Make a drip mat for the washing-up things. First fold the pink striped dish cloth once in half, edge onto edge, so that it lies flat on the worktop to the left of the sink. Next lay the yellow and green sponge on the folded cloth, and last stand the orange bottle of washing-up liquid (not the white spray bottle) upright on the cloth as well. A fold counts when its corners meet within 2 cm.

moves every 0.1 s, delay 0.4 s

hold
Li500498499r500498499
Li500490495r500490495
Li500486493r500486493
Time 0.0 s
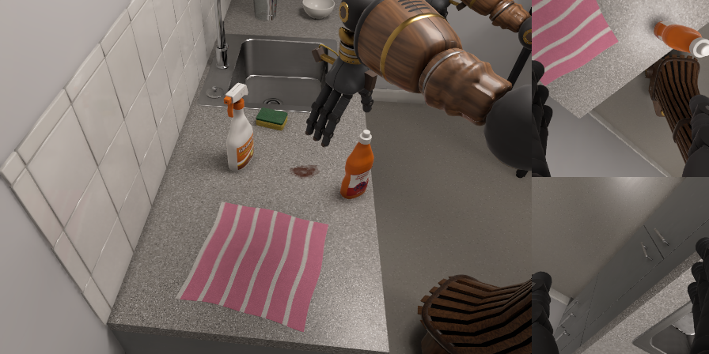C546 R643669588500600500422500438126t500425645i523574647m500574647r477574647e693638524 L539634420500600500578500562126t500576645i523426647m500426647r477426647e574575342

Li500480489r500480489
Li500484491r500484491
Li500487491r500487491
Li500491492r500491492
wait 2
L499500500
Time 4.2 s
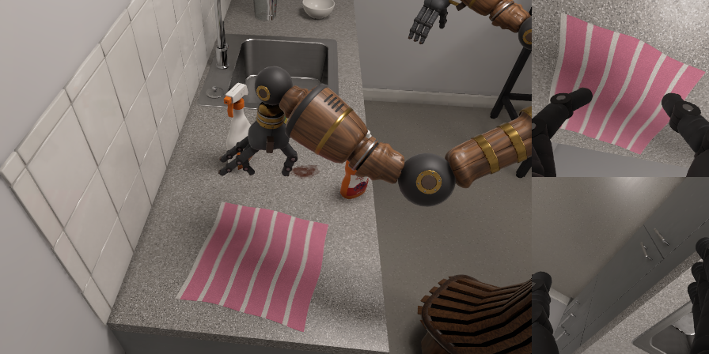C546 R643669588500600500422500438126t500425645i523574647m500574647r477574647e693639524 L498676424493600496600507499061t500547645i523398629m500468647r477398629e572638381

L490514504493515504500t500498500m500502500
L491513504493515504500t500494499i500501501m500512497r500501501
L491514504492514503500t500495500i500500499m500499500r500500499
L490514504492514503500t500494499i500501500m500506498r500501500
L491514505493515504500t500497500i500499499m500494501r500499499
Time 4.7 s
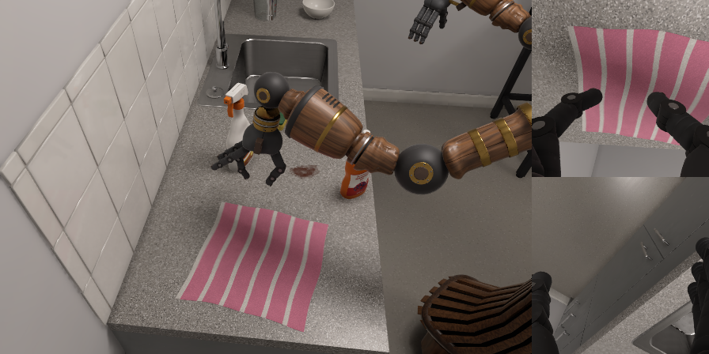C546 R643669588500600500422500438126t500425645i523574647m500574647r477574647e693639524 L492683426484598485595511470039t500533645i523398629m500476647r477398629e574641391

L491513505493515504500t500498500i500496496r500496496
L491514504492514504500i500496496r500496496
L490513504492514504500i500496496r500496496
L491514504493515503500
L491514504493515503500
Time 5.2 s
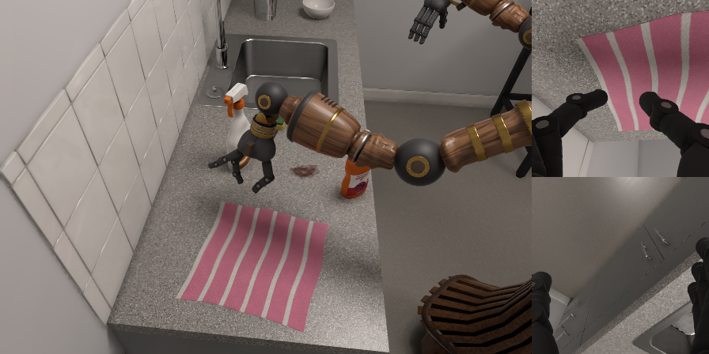C546 R643669588500600500422500438126t500425645i523574647m500574647r477574647e693638524 L486691428473594478581510443028t500527644i523401632m500481645r477401632e576644398

L491514504493514504500
L491512503494512504500
L493509502495510503500
L497505502497507502500
hold
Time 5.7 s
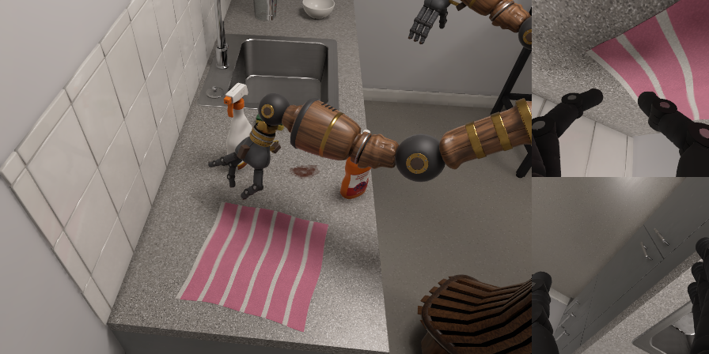C546 R643669588500600500422500438126t500425645i523574647m500574647r477574647e693638524 L481699431460588474562504421032t500526645i523400632m500476646r477400632e578646403

L500500499
hold
hold
R500503500e500503500 L500503500e499502501
R500510500e500511500 L500510500e500510502
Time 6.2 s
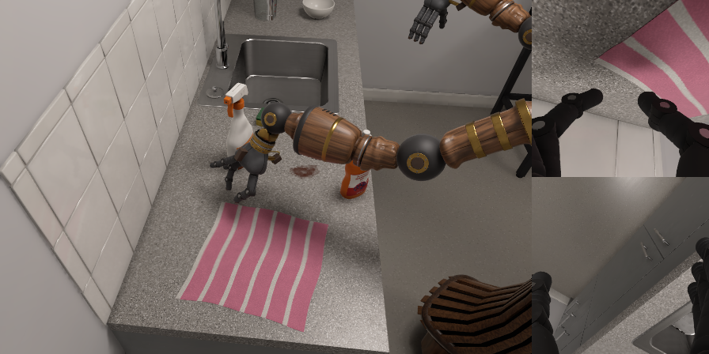C546 R643669588500600500422500438126t500425645i523574647m500574647r477574647e693638524 L477703432452584474548500412032t500526645i523400632m500476646r477400632e579647405

R501517500e500518500 L501517500e500518501
R500520500e500520500 L500519500e500520501
R500517500e500518500 L500517500e499518501
R500510500e500512500 L500510500e500512500
L501502499500500500500
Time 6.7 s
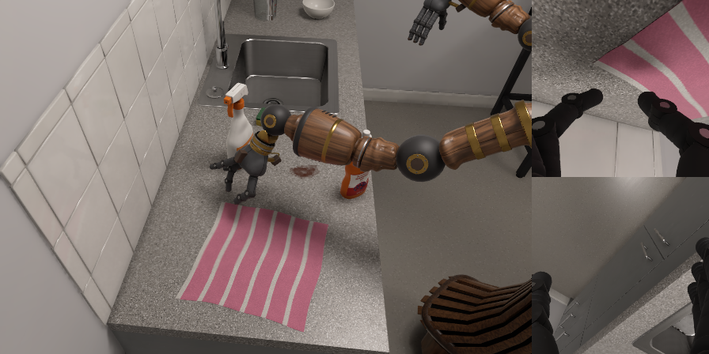C546 R643671588500600500422500438126t500425645i523574647m500574647r477574647e693640524 L477706432452584474548500413032t500526645i523400632m500476646r477400632e579649405

hold
hold
hold
hold
L498501501500500499500t500501500m500499500
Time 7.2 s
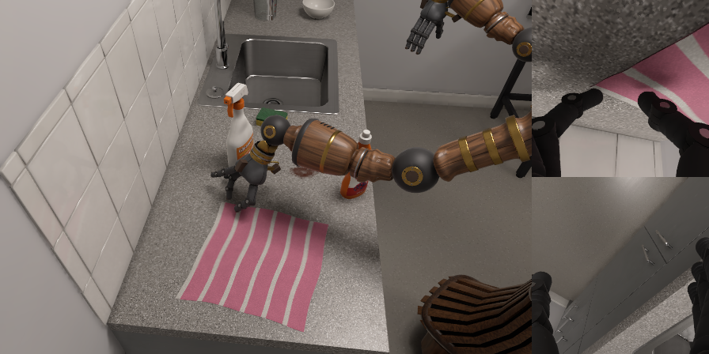C546 R643678588500600500422500438126t500425645i523574647m500574647r477574647e693648524 L477713432452584474548500413032t500526645i523400632m500476646r477400632e579657405

L497501500501499498500
L495500500501499498500
L494500499501499498500
L495500499501498498500
L495500499501498498500
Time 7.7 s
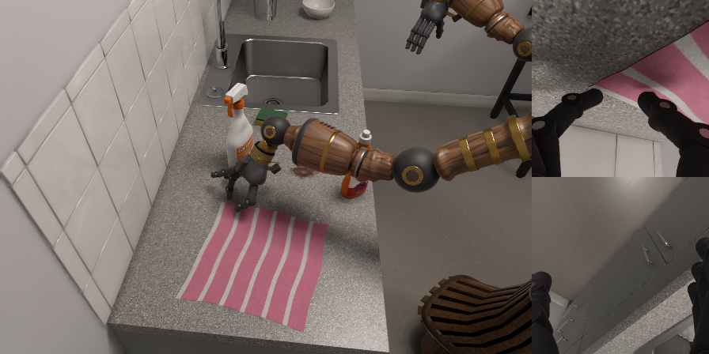C546 R643678588500600500422500438126t500425645i523574647m500574647r477574647e693648524 L477713432453584474548500413032t500526645i523400632m500476646r477400632e579656405

L495501500502499498500
L495501500501499498500
L496502500501499498500
L498503501
L499504499
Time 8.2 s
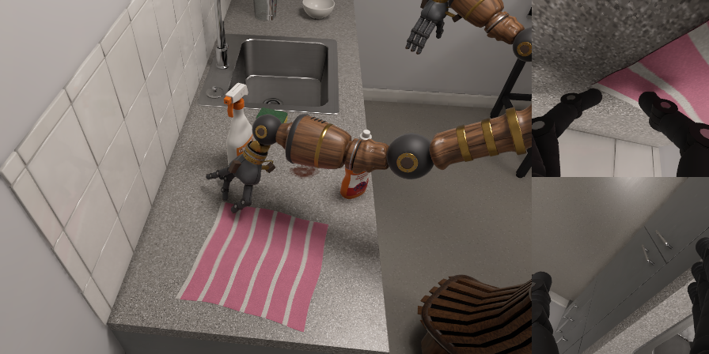C546 R643678588500600500422500438126t500425645i523574647m500574647r477574647e693648524 L474713432457587474551500414033t500526645i523400632m500475646r477400632e575650410

L499504499
L500504500
L501504500
L500500500
hold
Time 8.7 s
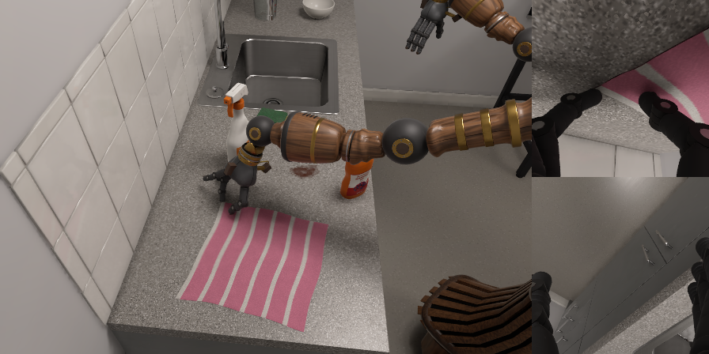C546 R643678588500600500422500438126t500425645i523574647m500574647r477574647e693648524 L473715432460588475552500415033t500526645i523400632m500475646r477400632e573643414

hold
hold
Lt500500501
hold
Lt500501501m500499500
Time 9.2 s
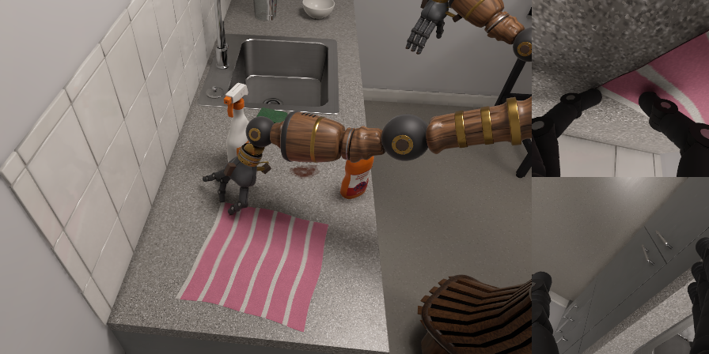C546 R643678588500600500422500438126t500425645i523574647m500574647r477574647e693648524 L472716432460588475552500415033t500526644i523400632m500475646r477400632e572642415

L501499499t500502500
L502498498t500502500
L502498497
L502499496
L501502497
L500505500t500496500i500497497m500503500r500497497
L501504500t500495500m500504500
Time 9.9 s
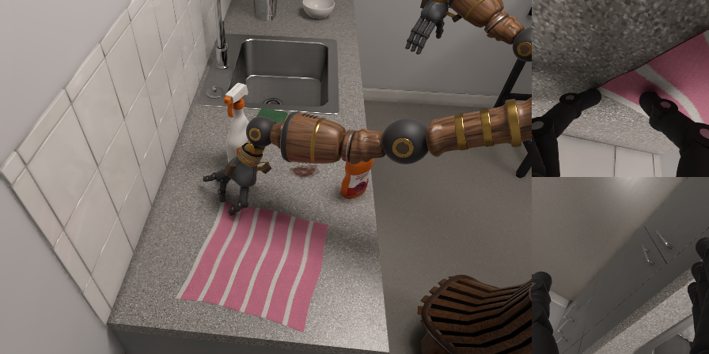C546 R643678588500600500422500438126t500425645i523574647m500574647r477574647e693648524 L473715432460588475552500415035t500527645i523400632m500474646r477400632e573644413

L502504499m500504500
L502504498t500494500i500497497m500504500r500497497
L502504498t500495500m500504500
L502504498t500495500m500504500
L502504498t500495500m500504500
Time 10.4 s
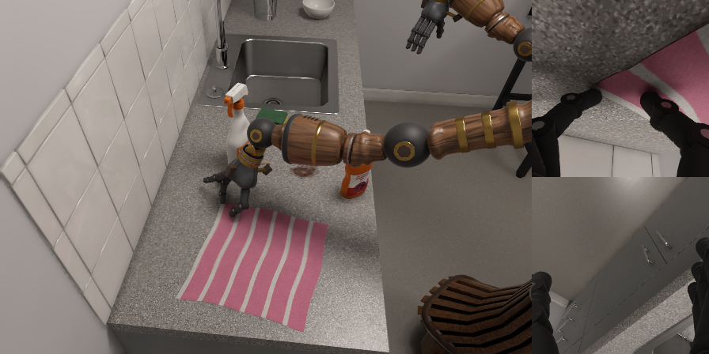C546 R643678588500600500422500438126t500425645i523574647m500574647r477574647e693648524 L473716430460588475552500415033t500527645i523400632m500476646r477400632e573645412

L502504497t500495500m500504500
L502504497t500495500m500504500
L502504497t500495500m500504500
L502504498t500496500m500504500
L502504498t500496500m500504500
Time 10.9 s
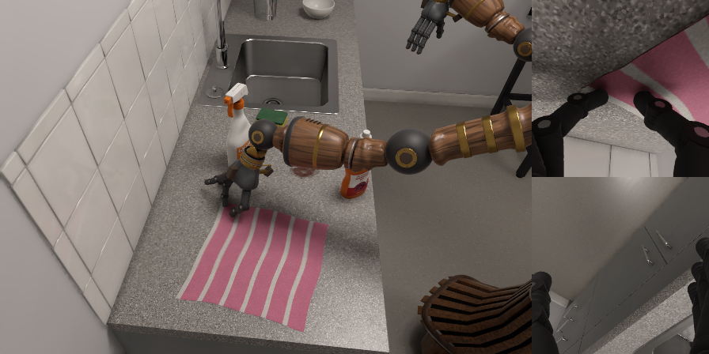C546 R643678588500600500422500438126t500425645i523574647m500574647r477574647e693648524 L474716429460588475552499415022t500521645i523401632m500482646r477401632e574648410

L502504498t500496500m500504500
L502504498t500496500m500504500
Lt500496500m500505500
Lt500497501m500505500
Lt500496501m500505500
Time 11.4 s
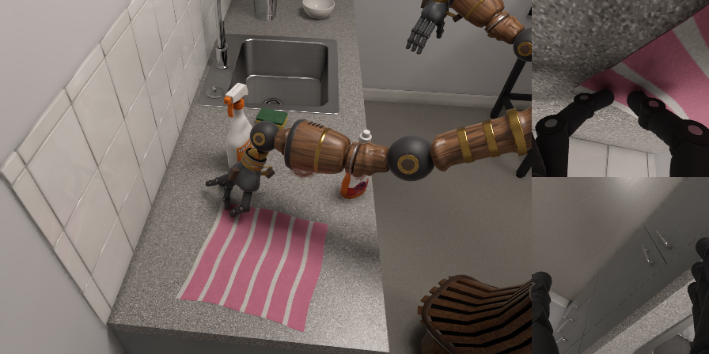C546 R643678588500600500422500438126t500425645i523574647m500574647r477574647e693648524 L475716428460588475552500415010t500515645i523401632m500487646r477401632e575650407

Lm500504500
Lt500495500
Lt500492496i500497498m500511495r500497498
L500503501t500483492i500501500m500523487r500501500
L499501502t500479489i500502501m500529482r500502501
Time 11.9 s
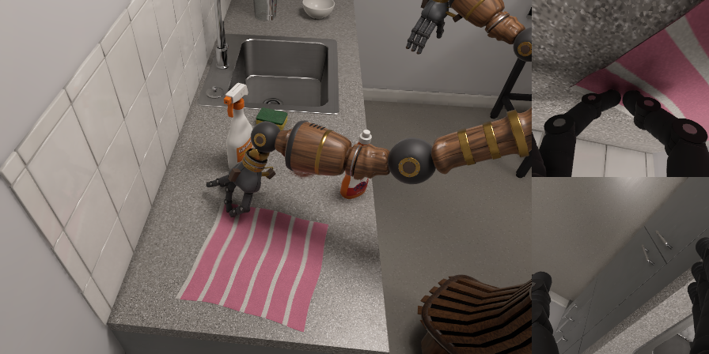C546 R643678588500600500422500438126t500425645i523574647m500574647r477574647e693648524 L475715427460588475552500415000t500511645i523401632m500493647r477401632e575651406

L498499502t500487493i500502501m500519488r500502501
L498497502500501499500t500505498i500498498m500498497r500497498
L498497503500503499500t500517500i500495496m500481501r500495496
L497497504500503499500t500518500m500478501
L496499504500503499500m500481502
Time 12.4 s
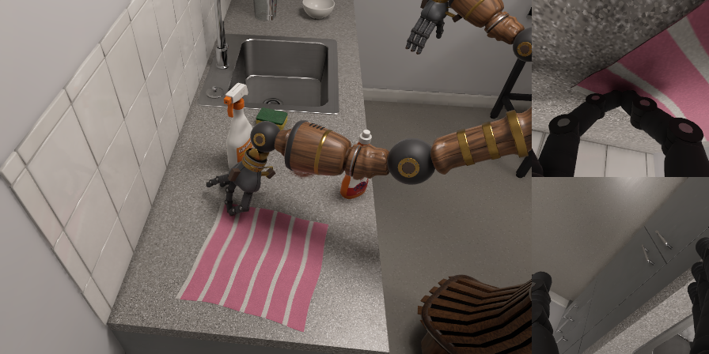C546 R643678588500600500422500438126t500425645i523574647m500574647r477574647e693648524 L475716427460588475552500415000t500508645i523402633m500496646r477402633e575651406

L496499505500504499500m500491501r500497498
L496500504500504499500
L496500503500503499500r500497497
L498501502t500500501r500499499
L499502502500501500500
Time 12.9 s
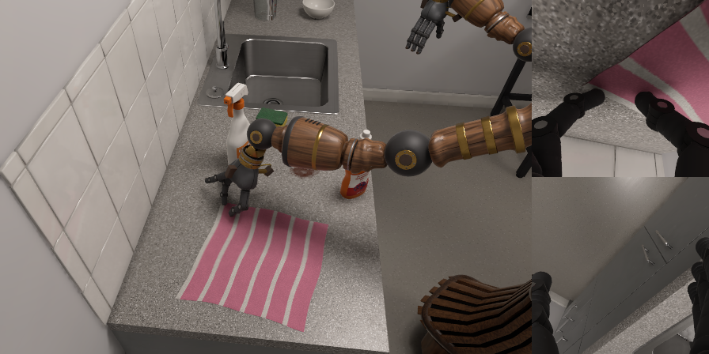C546 R643678588500600500422500438126t500425645i523574647m500574647r477574647e693648524 L473715429461589477548498412030t500524644i523398629m500476646r477400632e574648409

L500503501m500501500
L500503500
L500505500
L500507499
L501507499
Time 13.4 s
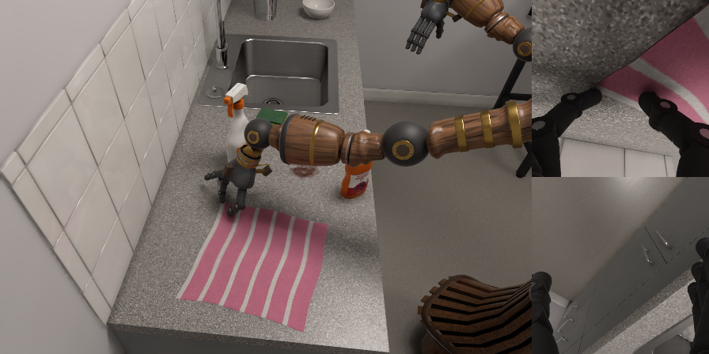C546 R643678588500600500422500438126t500425645i523574647m500574647r477574647e693648524 L472715431461589478544498410033t500526645i523398629m500476647r477397629e572644412

hold
hold
hold
L501507498499500498500t500496500m500502501
L502507496t500494500m500504501
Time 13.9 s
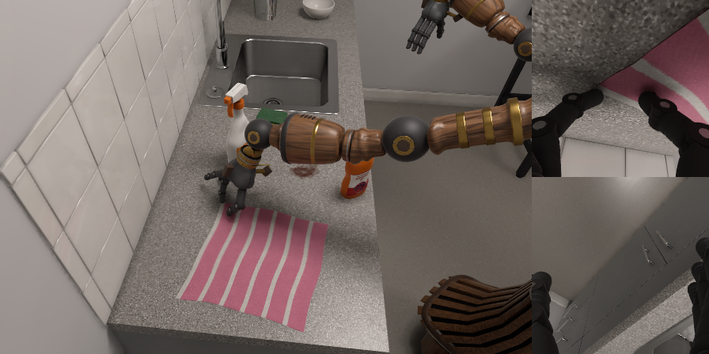C546 R643678588500600500422500438126t500425645i523574647m500574647r477574647e693648524 L472716431460589479544498410032t500526645i523398629m500477646r477397629e572642413

L502507495499500498500
L503507494499500497500t500494500m500505500
L503507493t500494500
L504507492499499497500t500494500
L504507492t500494500
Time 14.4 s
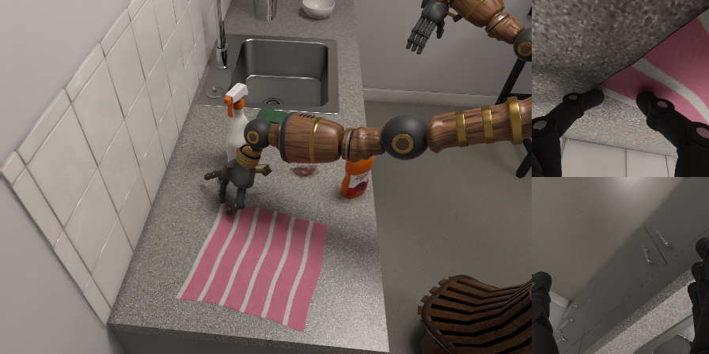C546 R643678588500600500422500438126t500425645i523574647m500574647r477574647e693648524 L472716431461589479544498410028t500523645i523398629m500477646r477397629e571641414

L504507493498500497500t500494500m500505500
L504507493498500497500t500494500
L504507493t500494500m500500501
L504507493t500494500m500499500
L504507493t500494500
